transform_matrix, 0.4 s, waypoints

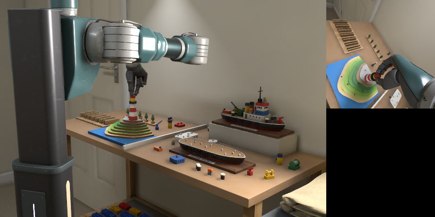R 589 4 986, -12 3 -99, 99 -1 -12, 11, tips 14 33 124, 23 58 125, 6 61 125, -10 41 62, -22 40 56. Base. Camera -962 -595 1279, 94 28 -21, 29 -96 0
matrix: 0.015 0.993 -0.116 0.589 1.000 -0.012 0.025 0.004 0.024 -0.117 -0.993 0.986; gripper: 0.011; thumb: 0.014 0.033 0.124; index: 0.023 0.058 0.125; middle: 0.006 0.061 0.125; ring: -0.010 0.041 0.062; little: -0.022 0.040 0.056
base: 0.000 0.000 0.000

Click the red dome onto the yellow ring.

matrix: 0.014 0.992 -0.125 0.588 1.000 -0.011 0.025 0.005 0.023 -0.125 -0.992 0.985; gripper: 0.018; thumb: 0.014 0.029 0.124; index: 0.023 0.062 0.125; middle: 0.006 0.064 0.125; little: -0.021 0.040 0.056
